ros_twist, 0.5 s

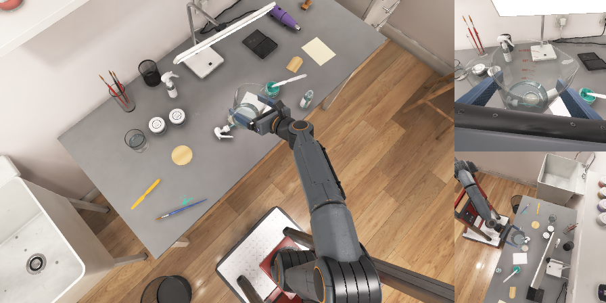R 631 -278 988, 86 -6 -51, -17 -97 -18, 120. Camera 322 107 1906, 24 -22 -95, -69 -72 -1

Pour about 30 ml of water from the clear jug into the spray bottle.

twist: {linear: {x: -0.096, y: -0.197, z: -0.068}, angular: {x: 0.33, y: -0.07, z: -0.59}}
gripper: {position: 0.114}
